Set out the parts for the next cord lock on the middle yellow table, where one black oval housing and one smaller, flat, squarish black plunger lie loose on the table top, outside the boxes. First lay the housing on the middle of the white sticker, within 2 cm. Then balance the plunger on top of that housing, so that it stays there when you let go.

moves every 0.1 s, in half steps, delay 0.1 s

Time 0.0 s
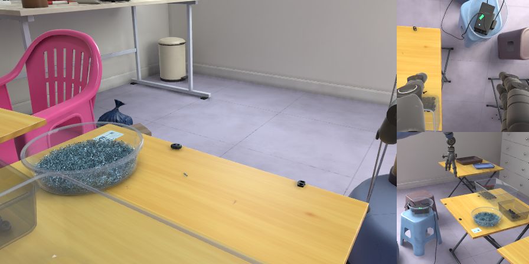C524 R571536318500600500582500442152t500408677i515590678m485590678e530414412

R503498500
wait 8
R501496501t500501500i500499500m500499500
R498498507t500509500i500491500m500491500
R493500515t500512500i500488500m500488500
R478506535t500511499i500489499m500489499
R463510556t500508499i500490499m500490499
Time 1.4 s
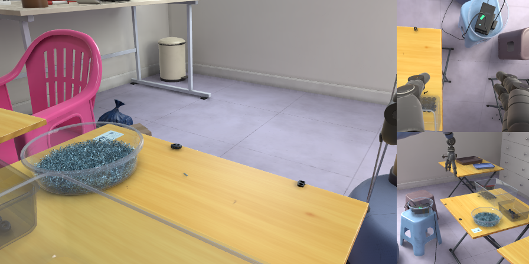C524 R569536320500600500582500442138t500419677i515579679m485579679e527414415

R451514573t500506500i500489500m500489500e454508564
R447516580t500506500i500488500m500488500e454504573
R445514581t500506500i500488500m500488500
R444516583t500507500i500488500m500488500
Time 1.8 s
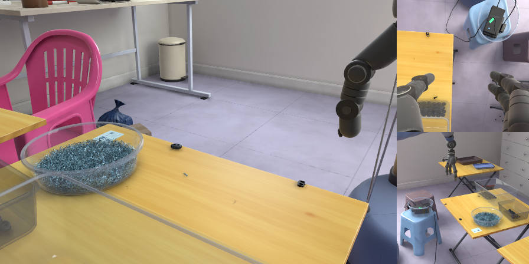C524 R559540335500600500582500443116t500427677i515566678m485566678e517415431

R444516583t500508500i500488500m500488500
R447516583t500509500i500488500m500488500e462512579
R447516583t500509500i500488497m500488497e465510582
R445516584501500501500t500509500i500488492m500488492e466514583
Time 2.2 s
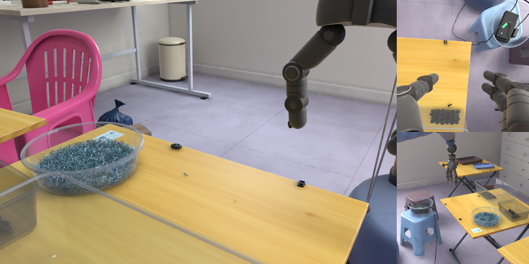C524 R546544353500600500582499443091t500437677i515551678m485551678e509417449

R442516584t500509500i500487486m500487486e469516586
R442516581t500510500i500488486m500488486e472518586
R445516581t500511496i500496493m500496493e475522586
R445516581t500512490i500497496m500497496e478520589
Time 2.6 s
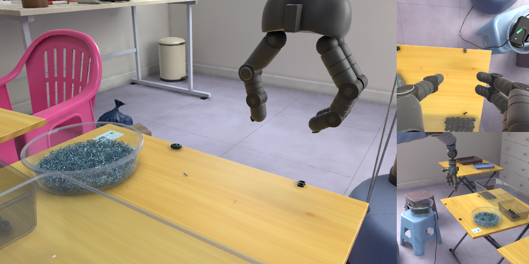C524 R534548370500600500582500443062t500449677i515534663m485534663e502420467

R445516584t500512485i500498498m500498498e482518590
R447516583t500511486e485522587
R444516583t500508497i500496498m500496498e488522590
R444516583t500497503i500499500m500499500e490522593
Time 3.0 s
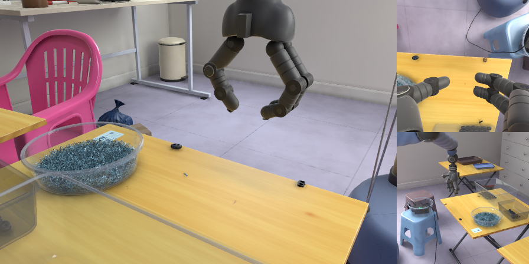C524 R522552388500600500582500443044t500465661i515532660m485532660e499424487

R444516583t500499498e493524593
R445516581t500501495e498526583
R444520583t500502497i500498499m500498499e500526586
R445522576t500507498i500493497m500493497e502530582
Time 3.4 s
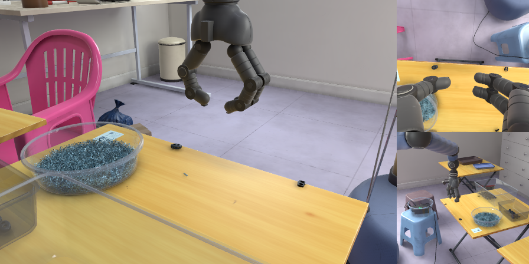C524 R509556405500600500582500443043t500465659i515531660m485531660e498429506

R451530562t500499500i500500499m500500499e499550568
R457540545t500500499i500503501m500503501e498550544
R470540524500500503500
R484530507
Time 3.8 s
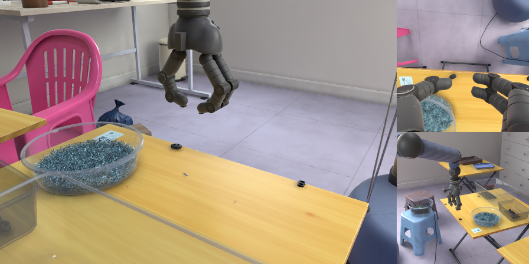C524 R499564417500600500582500443041t500467658i515530659m485530659e498437517

R493518498
R499510499
R503508500
R503506500e499518501
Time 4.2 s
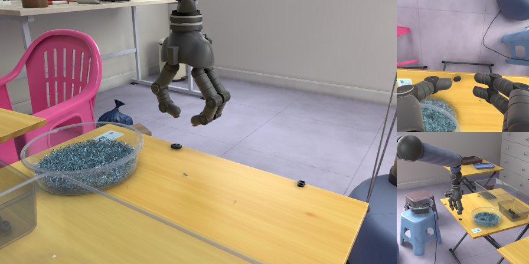C524 R497568417499600500582500443042t500467658i515531660m485531660e498439516

R503504500e499524504
R503504500e499522504
R503504500e499514501
R501502499
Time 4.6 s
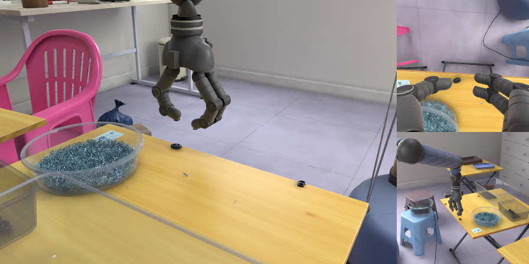C524 R498570417499600500582500443042t500467658i515531660m485531660e498442516

R501502501
hold
R501498501
hold
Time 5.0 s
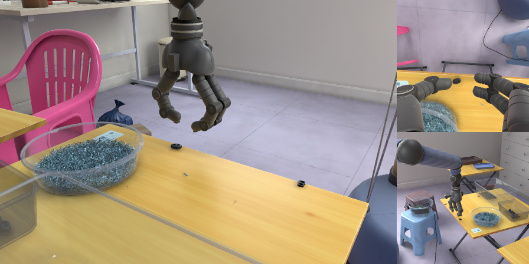C524 R497571417499600500582500443042t500467658i515531660m485531660e498442516

hold
hold
R503496500
R503494500
R503494500
R503494500
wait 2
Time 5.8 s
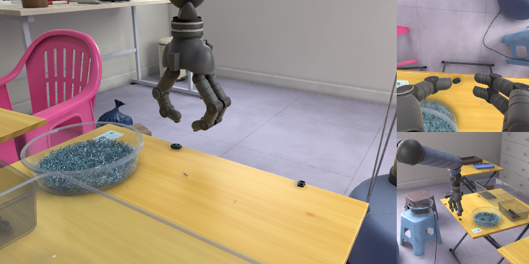C524 R498570417499600500582500443042t500467658i515531660m485531660e498442516

R500500500500502500500t500505500i500496500m500496500
R494502497500504500500t500506500i500495500m500495500
R483510491500504500500i500495500m500495500
R472518485500504500500t500503500i500495500m500495500
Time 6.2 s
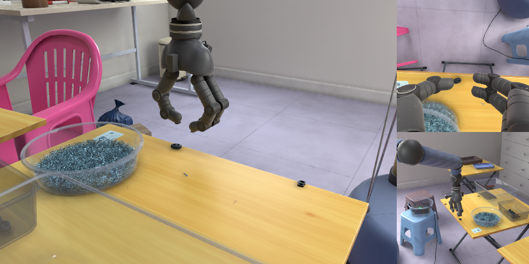C524 R496572416500600500581500441032t500472658i515527660m485527660e497443515

R471520484
R475518486500502500500t500502500
R482512490t500499500
R492506494t500504498i500496498m500496498
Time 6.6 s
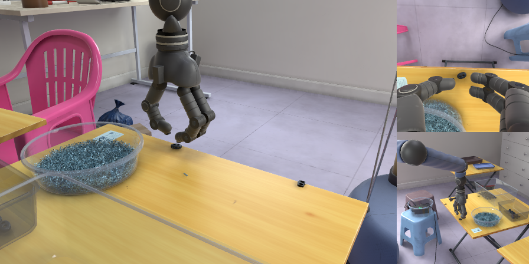C524 R490576413500600500580500440027t500474658i515524660m485524660e497444511

R499504499t500501500i500499500m500499500
R503504500t500504499i500496499m500496499
Rt500499501i500502501m500502501
R501500501t500499501i500502501m500502501
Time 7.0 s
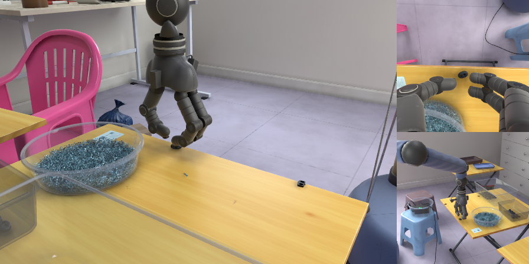C524 R490578413500600500580500440022t500477657i515521659m485521659e497445510

hold
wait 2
R503498500t500501500i500499500m500499500
R503502500
R503506500500498500500
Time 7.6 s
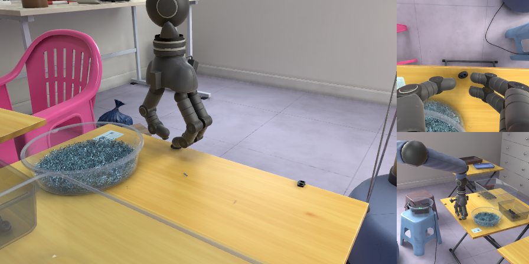C524 R490578413500600500580500440025t500476658i515523660m485523660e497445510

R503508500
R503508500
R501508501
R501508501e499516501
